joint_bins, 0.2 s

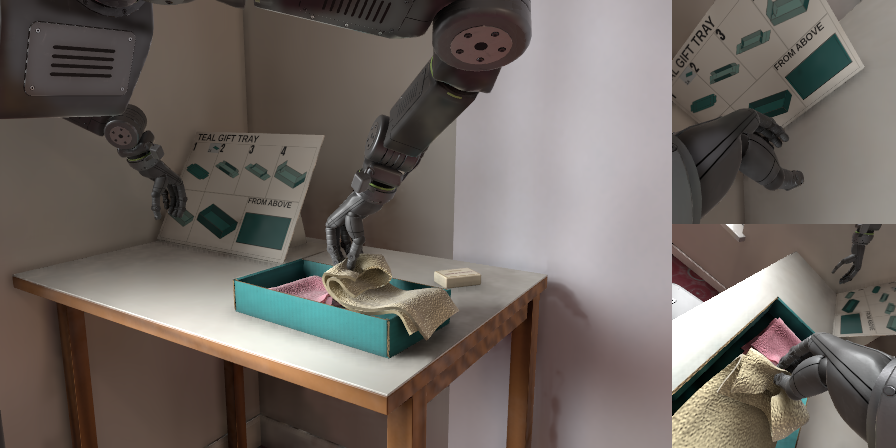R joints 76 54 -110 101 97 -38 -45, 438 -185 832, -2 -14 -99, 13 98 -14, 1, tips 14 39 102, 18 52 106, 5 52 106, -10 45 102, -23 46 92. L joints 79 62 -111 99 45 -41 65, 526 317 853, -9 0 -100, -100 -4 9, 43, tips 12 -12 105, 18 -67 105, 3 -68 105, -11 -68 102, -24 -69 92. Torso joints 768. Base. Camera -332 -656 1082, 82 53 -20, 54 -84 -1

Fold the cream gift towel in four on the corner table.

127 125 128 127 126 129 131 0 128 128 128 128 128 128 128 128 128 128 128 128 128 128 128 128 128 128 128 128 128 128 137 128 128 128 128 128 128 128 128 128 128 128 128 128 128 128 128 128 128 128
